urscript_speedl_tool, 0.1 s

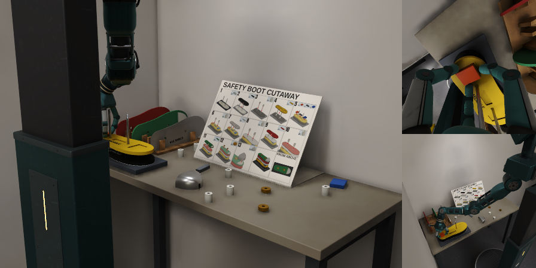R -352 518 1878, -1 100 0, 97 1 -25, 48, tips 0 -32 152, 27 16 152, -28 16 152. Base. Camera 662, 0 27 96, 100 0 0

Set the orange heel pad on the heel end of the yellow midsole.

speedl(in_tool([-0.001, -0.001, -0.128, 0.00, 0.00, 0.00]), a=5)
rq_move(172)
set_thumb([0.000, -0.016, 0.000])
set_index([0.000, 0.000, 0.000])
set_middle([0.000, 0.000, 0.000])
set_base([0.000, 0.000, 0.00])
